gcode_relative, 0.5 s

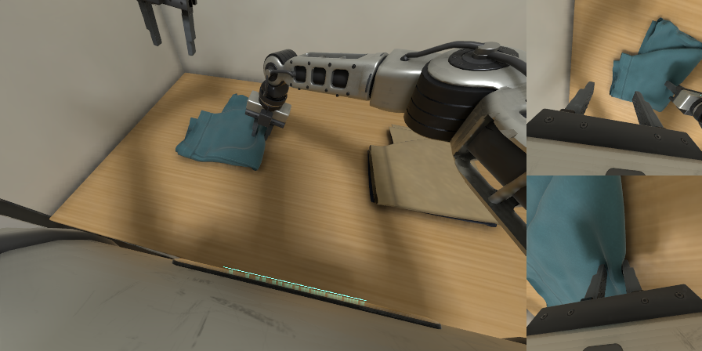R 508 106 18, 1 24 -97, -3 -97 -24, 28. L 522 304 242, -1 17 -98, 1 -98 -17, 69. Base. Head 12 57. Camera 108 14 413, 53 11 -84, 20 -98 0

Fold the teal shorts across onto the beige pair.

T1 G91 G1 X0.6 Y6.7 Z-1.0 A-0.1 B0.1 C0.0 S9.4
